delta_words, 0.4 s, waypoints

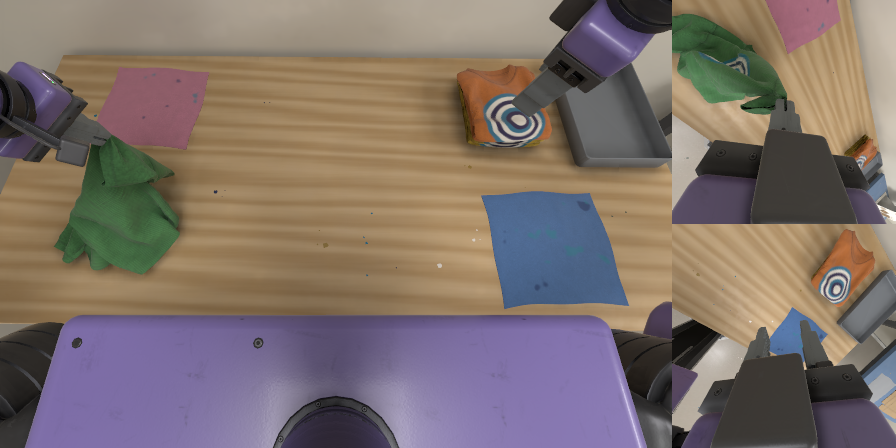R 238 281 285, 0 97 26, 65 -20 73, 45. L -346 374 292, -1 89 45, 67 -33 66, 2. Base. Head 0 68. Camera 652, 0 93 37, 100 0 0

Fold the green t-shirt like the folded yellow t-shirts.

R right 0 tipaway 0 L right 41 up 60 away 14 tipaway 4 cw 14 tipleft 7 open 1
